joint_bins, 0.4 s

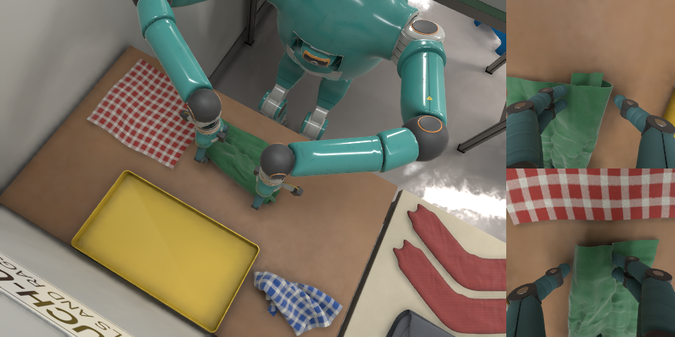R joints 130 59 -90 93 104 -82 -119, 555 -119 827, 0 1 -100, -100 1 0, 59, tips 0 -39 145, 12 37 146, -12 37 146. L joints 133 48 -94 80 -73 81 58, 589 72 828, 1 0 -100, 100 0 1, 68, tips 0 43 146, 12 -42 147, -12 -42 147. Torso joints 311. Base. Camera 823 101 1669, -31 -10 -95, -49 87 7

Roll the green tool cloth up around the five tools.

126 128 127 130 124 131 130 117 128 130 128 128 127 128 128 127 128 125 127 127 129 126 125 129 140 128 128 128 128 128 128 128 128 127 128 128 128 128
